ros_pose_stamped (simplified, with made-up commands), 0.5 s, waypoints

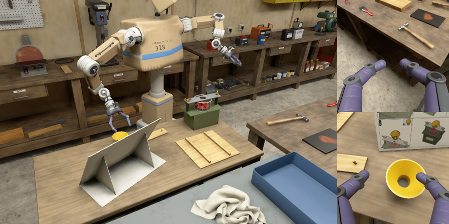R 186 -484 99, 76 -8 -64, -11 -99 -1, 81, tips 0 -49 146, 0 49 147. L 422 449 318, 76 31 -57, 38 -93 -1, 23, tips 0 20 146, 0 -19 146. Base. Camera 1235 -1243 924, -58 65 -49, 74 67 1
right_pose: {position: {x: 0.1858, y: -0.4844, z: 0.0993}, orientation: {x: 0.905, y: -0.054, z: 0.422, w: 0.019}}
right_gripper: {position: 0.0812}
right_thumb: {thumb_x: 0.0000, thumb_y: -0.0492, thumb_z: 0.1462}
right_index: {index_x: 0.0000, index_y: 0.0486, index_z: 0.1466}
left_pose: {position: {x: 0.4216, y: 0.4490, z: 0.3184}, orientation: {x: -0.871, y: -0.169, z: -0.452, w: 0.091}}
left_gripper: {position: 0.0229}
left_thumb: {thumb_x: 0.0000, thumb_y: 0.0201, thumb_z: 0.1461}
left_index: {index_x: 0.0000, index_y: -0.0193, index_z: 0.1464}
base: {forward: 0.0000, left: 0.0000, turn_left: 0.000}

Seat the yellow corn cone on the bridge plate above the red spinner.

right_pose: {position: {x: 0.1462, y: -0.5008, z: 0.0723}, orientation: {x: 0.876, y: -0.142, z: 0.455, w: 0.077}}
right_gripper: {position: 0.0817}
right_thumb: {thumb_x: 0.0000, thumb_y: -0.0496, thumb_z: 0.1455}
right_index: {index_x: 0.0000, index_y: 0.0490, index_z: 0.1464}
left_pose: {position: {x: 0.4213, y: 0.4495, z: 0.3184}, orientation: {x: -0.871, y: -0.170, z: -0.452, w: 0.090}}
left_gripper: {position: 0.0233}
left_thumb: {thumb_x: 0.0000, thumb_y: 0.0204, thumb_z: 0.1467}
left_index: {index_x: 0.0000, index_y: -0.0200, index_z: 0.1471}
base: {forward: -0.0001, left: 0.0000, turn_left: 0.000}
